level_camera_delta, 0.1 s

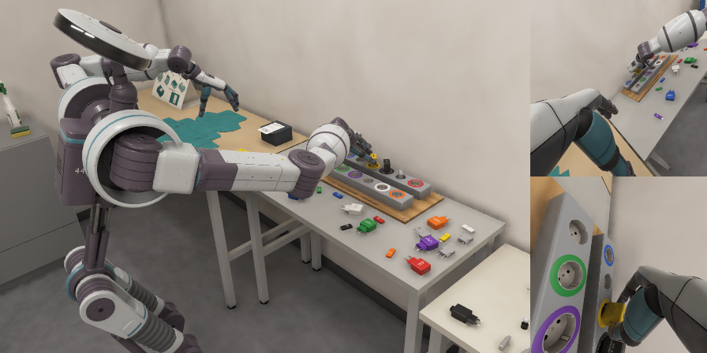R 355 916 1692, 70 70 -11, 13 2 99, 23, tips 22 28 153, 23 85 155, 8 56 78. L -253 683 1767, -1 100 0, -96 0 -27, 119, tips 22 14 152, 30 -130 154, 6 -130 154. Base. Camera 1008, -5 50 87, 100 9 0

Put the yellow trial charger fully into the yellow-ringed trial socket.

R500500500500499500485t500515497i502484496m500500500 L500500500 B500500500
